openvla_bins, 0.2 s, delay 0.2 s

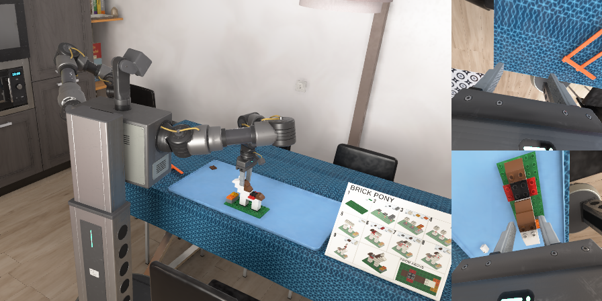R 88 139 1876, -7 91 41, -56 31 -77, 44. L -582 -116 2201, -7 91 41, 83 28 -48, 85. Base. Camera 1025, 7 -91 -41

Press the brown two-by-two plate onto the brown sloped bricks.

124 112 135 128 131 130 71 128 128 128 128 128 128 197 128 128 128
